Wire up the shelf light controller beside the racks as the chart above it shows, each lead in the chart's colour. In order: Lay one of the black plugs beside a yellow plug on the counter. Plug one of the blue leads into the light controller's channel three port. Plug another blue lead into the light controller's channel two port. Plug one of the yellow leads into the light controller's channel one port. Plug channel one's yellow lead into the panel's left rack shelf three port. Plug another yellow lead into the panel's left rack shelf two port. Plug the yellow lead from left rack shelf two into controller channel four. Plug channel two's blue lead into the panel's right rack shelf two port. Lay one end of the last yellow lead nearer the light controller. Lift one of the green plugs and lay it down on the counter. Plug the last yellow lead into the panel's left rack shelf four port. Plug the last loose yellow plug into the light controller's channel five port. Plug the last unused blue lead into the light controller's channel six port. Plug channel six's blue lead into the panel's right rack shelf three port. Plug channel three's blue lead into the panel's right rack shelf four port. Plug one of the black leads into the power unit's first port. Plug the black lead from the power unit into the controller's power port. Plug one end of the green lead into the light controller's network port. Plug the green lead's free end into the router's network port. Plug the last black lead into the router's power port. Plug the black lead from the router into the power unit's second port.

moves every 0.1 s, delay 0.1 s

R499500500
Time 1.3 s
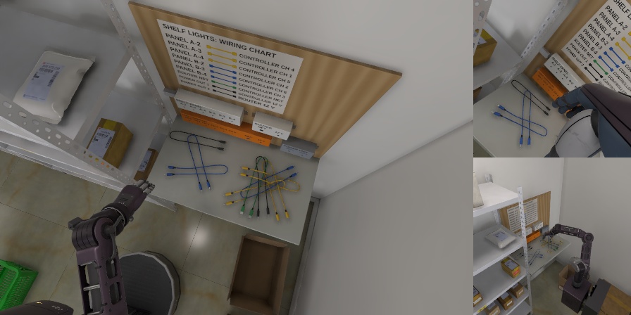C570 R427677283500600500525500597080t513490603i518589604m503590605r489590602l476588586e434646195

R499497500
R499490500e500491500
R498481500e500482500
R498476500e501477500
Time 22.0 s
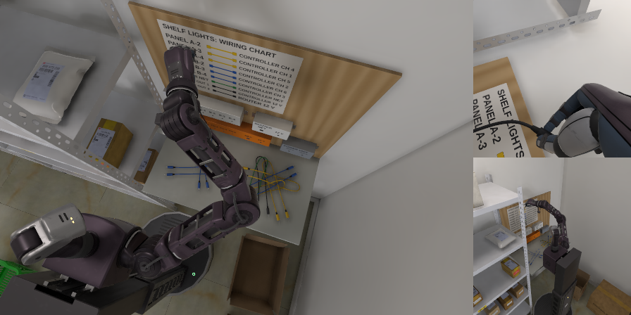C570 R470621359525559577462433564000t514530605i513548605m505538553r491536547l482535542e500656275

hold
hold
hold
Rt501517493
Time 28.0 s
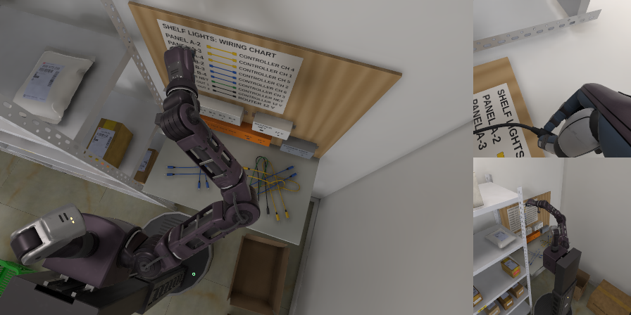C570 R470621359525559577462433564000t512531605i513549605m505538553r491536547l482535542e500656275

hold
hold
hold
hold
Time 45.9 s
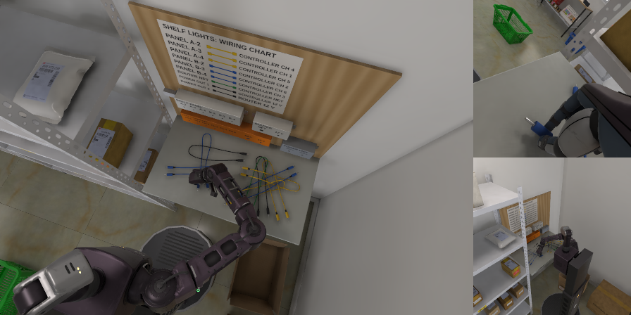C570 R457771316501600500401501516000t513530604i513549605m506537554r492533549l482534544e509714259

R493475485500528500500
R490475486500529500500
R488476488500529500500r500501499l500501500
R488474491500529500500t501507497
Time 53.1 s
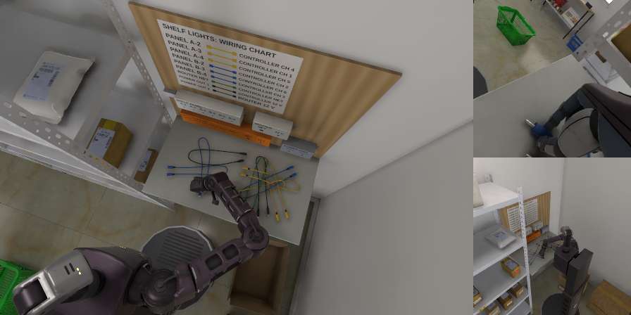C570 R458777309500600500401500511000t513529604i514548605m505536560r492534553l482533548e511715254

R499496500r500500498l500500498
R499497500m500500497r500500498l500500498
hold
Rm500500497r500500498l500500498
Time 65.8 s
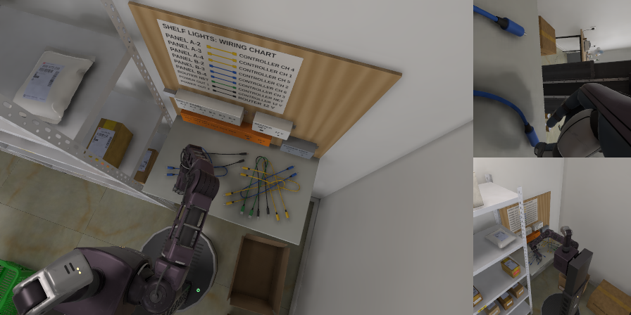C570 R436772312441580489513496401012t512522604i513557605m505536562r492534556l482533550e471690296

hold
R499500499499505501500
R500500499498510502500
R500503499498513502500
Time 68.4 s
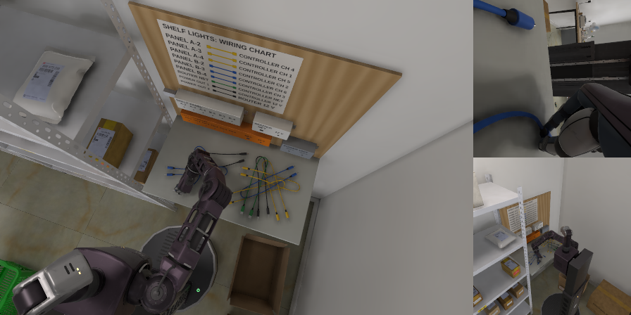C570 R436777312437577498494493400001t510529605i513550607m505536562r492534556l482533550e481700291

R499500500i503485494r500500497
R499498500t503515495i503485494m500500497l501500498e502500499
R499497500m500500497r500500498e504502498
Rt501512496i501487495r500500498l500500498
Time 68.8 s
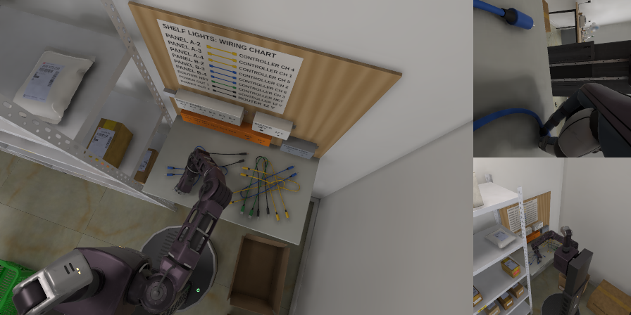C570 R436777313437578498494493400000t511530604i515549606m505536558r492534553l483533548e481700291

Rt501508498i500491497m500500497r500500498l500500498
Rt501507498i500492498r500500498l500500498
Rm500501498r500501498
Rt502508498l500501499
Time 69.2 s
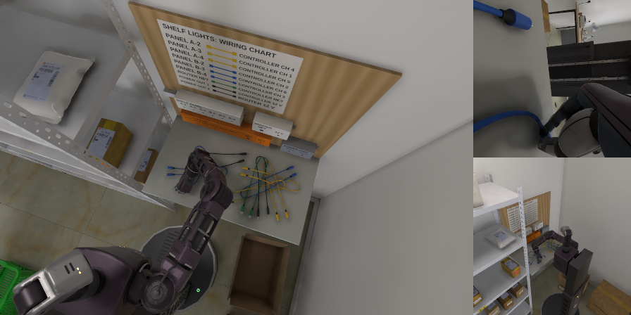C570 R436776312437578498494493400001t511529605i513549606m505536555r492534550l482533545e482701290

R499497499t502509498
R498494499501500500500r500501499
R496487499505501500500
R493481499511504501500
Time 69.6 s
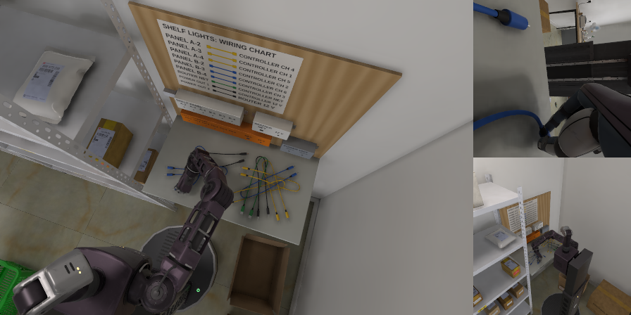C570 R436775312437578499494494400001t512529605i513549606m505537555r492535549l482534545e482700290

R493472499515508501500t501508497i502491497e530470484
R494466499517513500500t501510497i502490496e534466477
R497464501517517499500t501512496i502488495m500500499r500501499l500501499e533467474
R499466502516519499500t501514495i502487495e528468474
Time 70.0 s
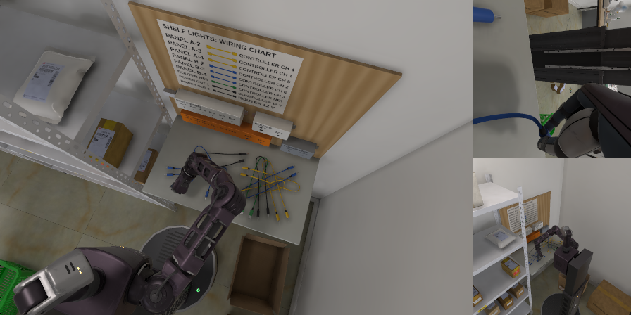C570 R434764313439576523481515403001t511529605i514549606m505537555r492535549l482534545e492689284

R501469504515520501500t502515495i502486495r499501498e524472474
R503471505514520502500t502516494i502485494m500500499l500500499
R504471507513520503500t502517494i502484494
R505471508512521503500t502512496i502488496
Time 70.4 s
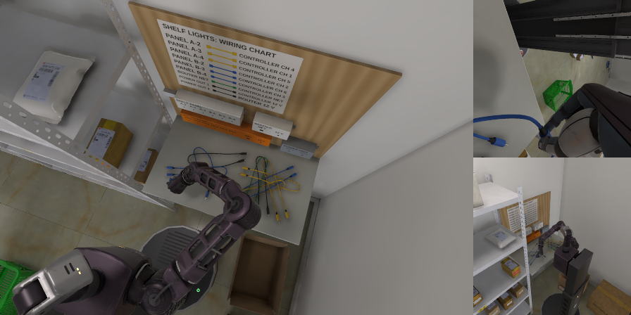C570 R435751316449567554456533417001t511530604i513549606m506537553r491536547l482535543e501677274

R505471508512521505500t501508498i501492498
R506471508512520506500m500500501r500500501l500500501
R509469507512520507500
R511469506512519508500
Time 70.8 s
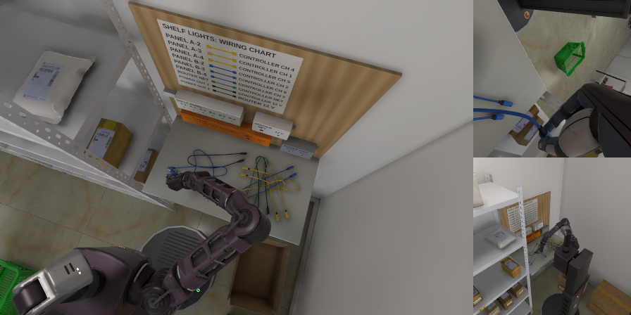C570 R438739320464554576433542439001t511529605i513549606m506537553r491536547l481535543e506668264

R512467505512519509500
R511467504512519510500
R511466504512518512500
R511466503512517513500
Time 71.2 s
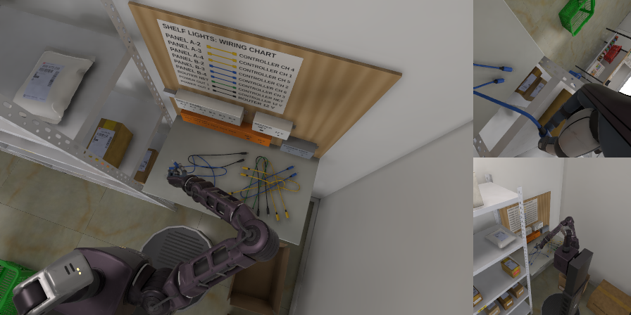C570 R444726323481536591414540467001t511530605i513549606m506537554r491536548l481535544e510663254

R511465503512516514500t501509497i502490496m500500501r500499501l501499500
R511464503512515515500i502491497
R512460503513513516500t501510497i502490496
R512454502514511516500t501509497i501491497
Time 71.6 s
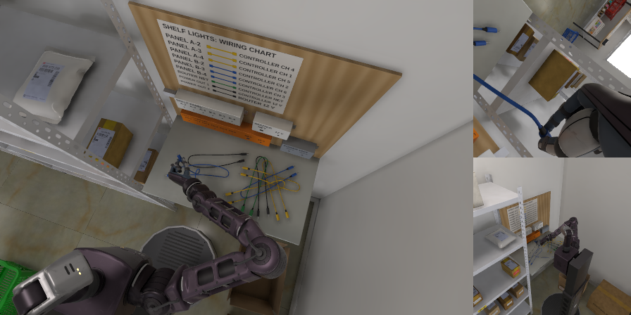C570 R449711324497518598403525492001t511530605i514549606m506537555r491535549l482534544e515664244

R512445502514507513500t501511496i501489496m500500499r500501499
R511436502514504510500t502512496i502488496l500501499
R509431502514502508500t501511497i502489497m500500498r500501498
R507431500514501508500t501509497i502491497
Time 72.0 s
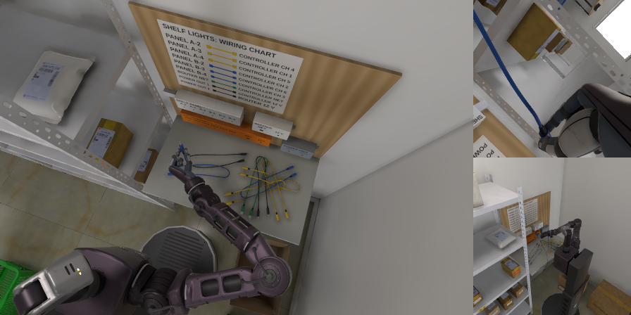C570 R455687325504499600400509504001t511530604i514549606m506537554r491536548l482535543e519669233

R505431499513499508500t501510497i501489496
R504430498513499509500t501512496i501487495
R503429497513498509500t502514496i502486495
R501429496512497509500t502515495i503485494
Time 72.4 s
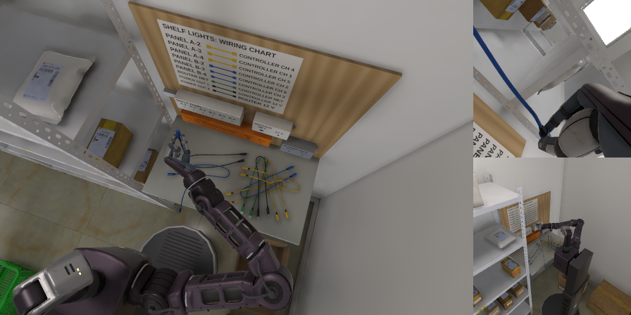C570 R458659324505482598400496504001t511530604i513549606m506537553r491536547l482535543e519668228

R501430497512496509500t502517494i503484493
R500431497511495509500t502514495i502486494
R501442498509495508500t502515494i502485494
R500454498507496507500t502516494i502484494
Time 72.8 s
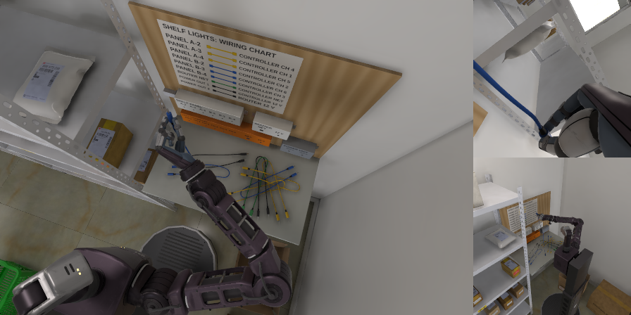C570 R459631323502468595401484497000t511530605i514549606m506537553r491536547l482535543e518667230

R499473499
R498489499502499502500t503513496i501486495
Rt503509498i501490497
Rt503507498i500492497
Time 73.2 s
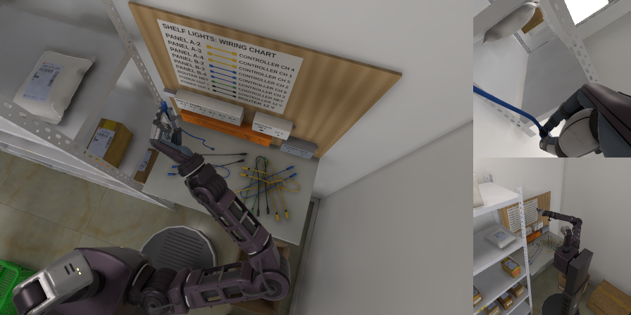C570 R459622322501464593402479493000t510530604i514549606m506537553r491536547l482535543e518666234

Rm500500501r500500501l500500501
Ri501492497
Rm500500502l501499501
R497500501
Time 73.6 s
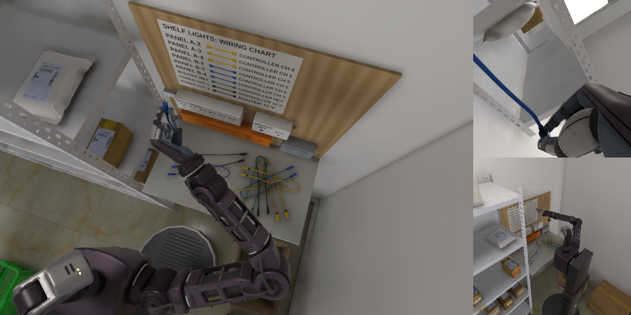C570 R459622322501463593402479493001t511529605i513549606m506537554r491536548l481535544e518666234

hold
hold
hold
hold
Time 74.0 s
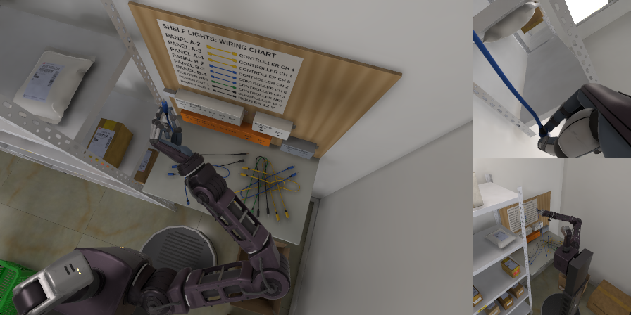C570 R459622323502463593402479493001t511529605i513549606m506537555r491536548l482534544e518666234

hold
hold
hold
hold
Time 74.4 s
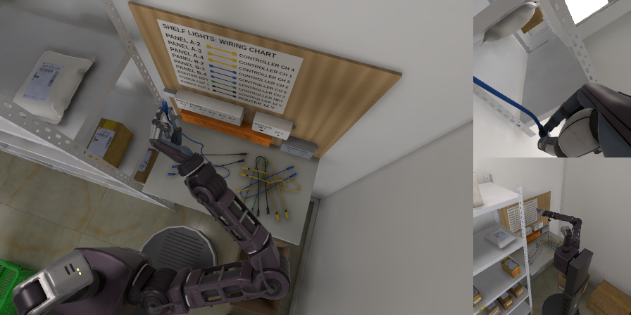C570 R459622323501463593402479493001t511529605i513549606m506537555r491536548l482534544e518666234

hold
hold
hold
hold
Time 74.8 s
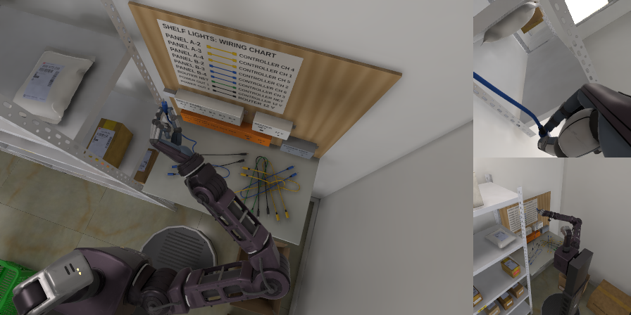C570 R459622323501463593402479493001t511529605i513549606m506537555r491536548l482534544e518666234

hold
hold
Rt500509497r500499501
hold
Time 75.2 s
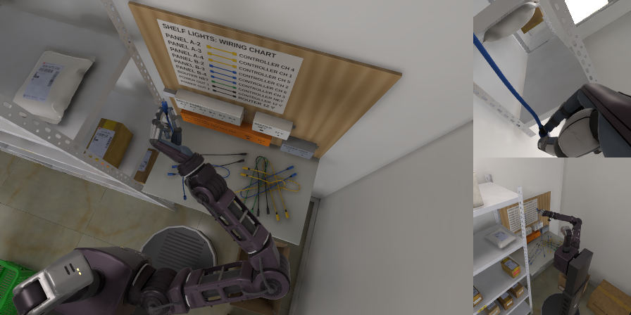C570 R459622323501463593402479493001t511529605i513549606m506537555r491536548l482534544e518666234

hold
hold
hold
hold
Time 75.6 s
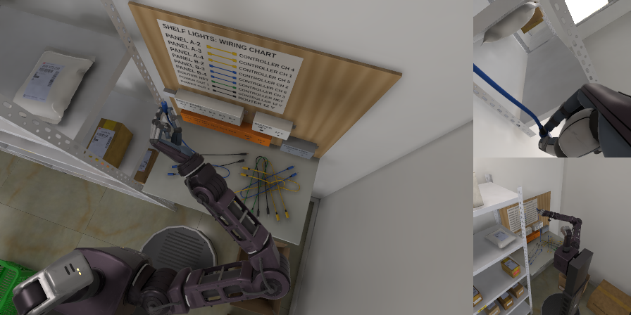C570 R459622323501463593402479493001t511530604i513549606m506537555r492535549l482534544e518666234

hold
hold
hold
hold
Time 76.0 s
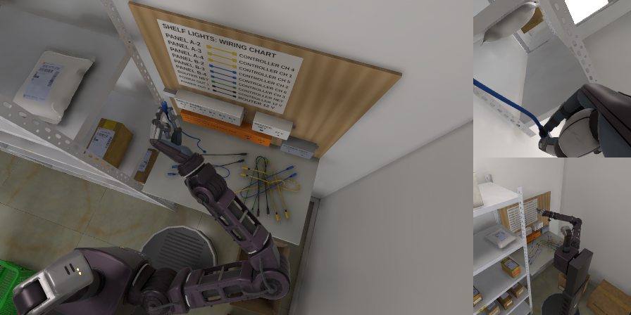C570 R459622323501463593402479493001t510530604i513549606m506537555r492535549l482534544e518666234

hold
hold
hold
hold
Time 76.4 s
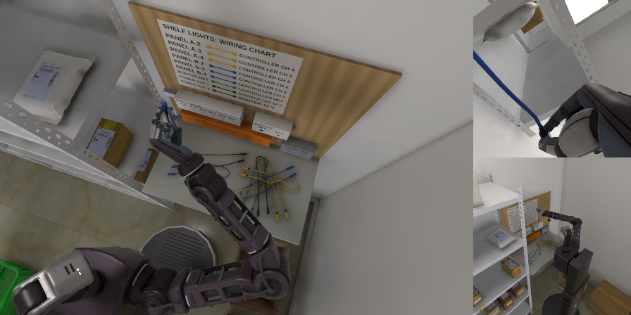C570 R459622323501463593402479493001t511530604i513549606m506537555r492535549l482534544e518666234

hold
hold
hold
hold
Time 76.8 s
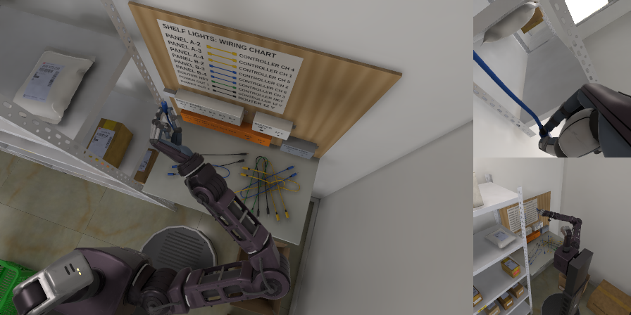C570 R459622323501463593402479493001t510530604i513549606m506537555r492535549l482534544e518666234

hold
hold
hold
hold
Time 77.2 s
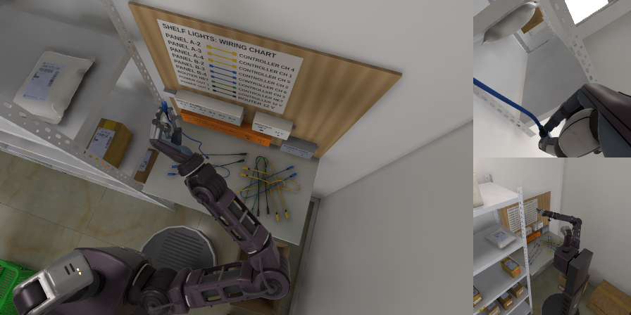C570 R459622323501463593402479493001t510530604i513549606m506537555r492535549l482534544e518666234

hold
hold
hold
hold
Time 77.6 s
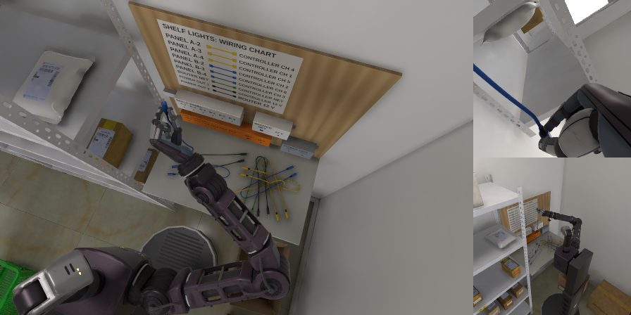C570 R459622323501463593402479493001t511530604i513549606m506537555r492535549l482534544e518666234

hold
hold
hold
hold
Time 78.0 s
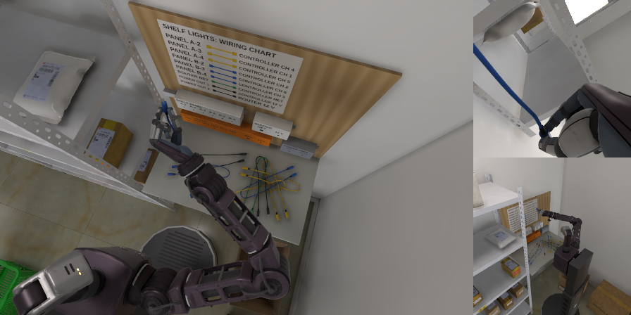C570 R459622323501463593402479493001t510530604i513549606m506537555r492535549l482534544e518666234

hold
hold
hold
hold
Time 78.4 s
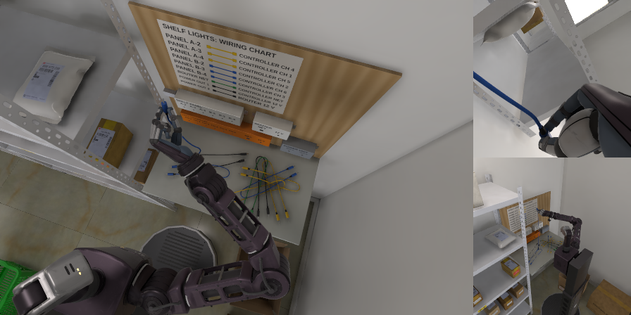C570 R459622323501463593402479493001t510530604i513549606m506537555r492535549l482534544e518666234

hold
hold
hold
hold
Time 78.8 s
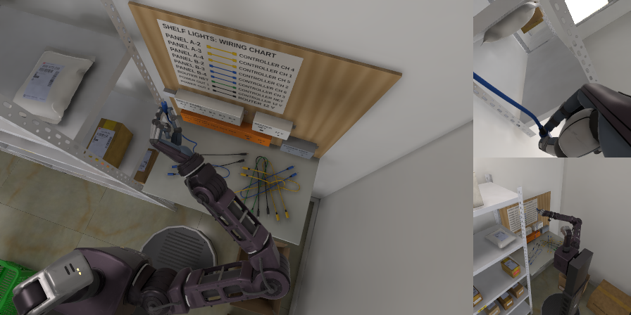C570 R459622323501463593402479493001t510530604i513549606m506537555r492535549l482534544e518666234

hold
hold
hold
hold
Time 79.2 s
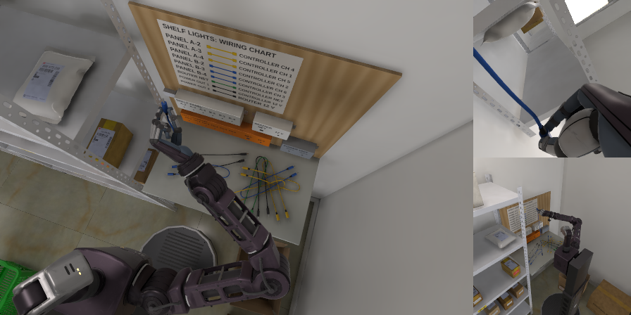C570 R459622323501463593402479493001t510530604i513549606m506537555r492535549l482534544e518666234

hold
hold
hold
Rt502509498
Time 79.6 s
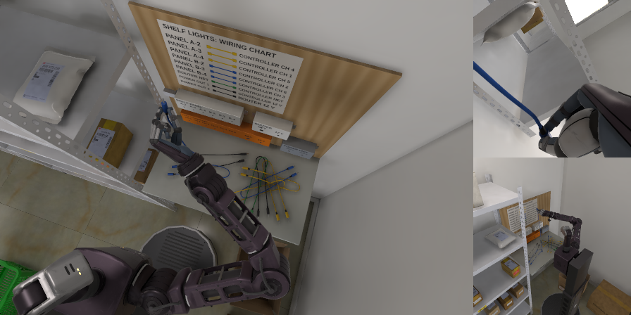C570 R459622323501463593402479493001t510530604i513549606m506537555r492535549l482534544e518666234

hold
hold
hold
hold
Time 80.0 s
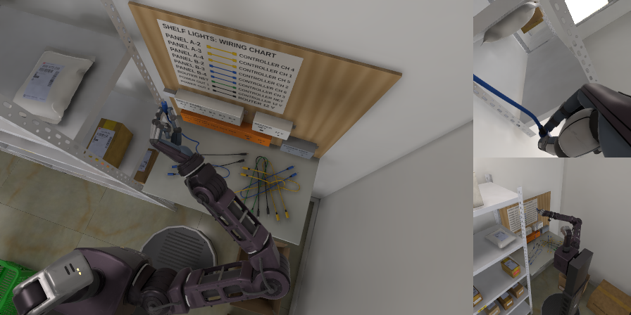C570 R459622323501463593402479493001t511530605i513549606m506537555r492535549l482534544e518666234

hold
hold
hold
hold
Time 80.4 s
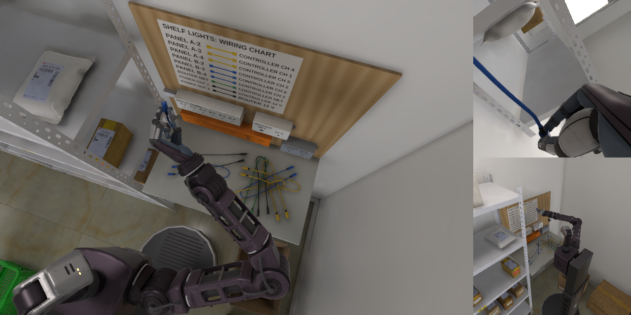C570 R459622323501463593402479493001t511530605i513549606m506537555r492535549l482534544e518666234

hold
hold
hold
hold
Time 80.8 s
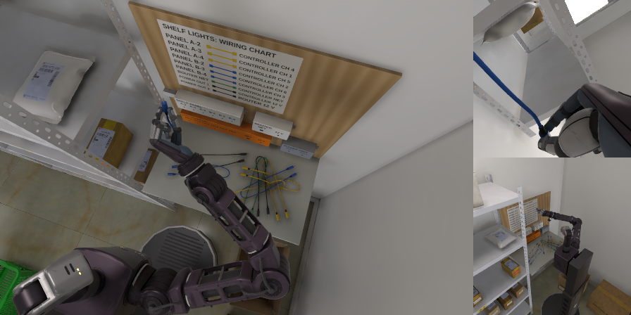C570 R459622323501463593402479493001t511530605i513549606m506537555r492535549l482534544e518666234

hold
hold
hold
hold
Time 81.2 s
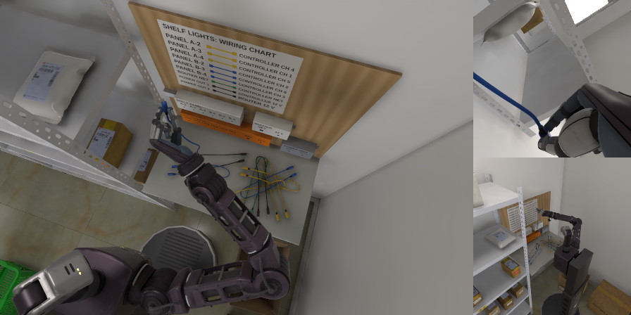C570 R459622323501463593402479493001t511530605i513549606m506537555r492535549l482534544e518666234

hold
hold
hold
hold
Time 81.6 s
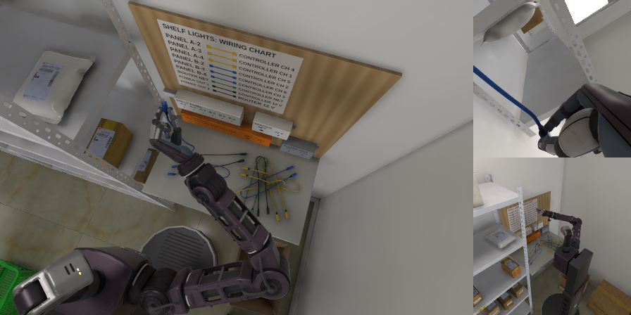C570 R459622323501463593402479493001t511530605i513549606m506537555r492535549l482534544e518666234

hold
hold
hold
hold
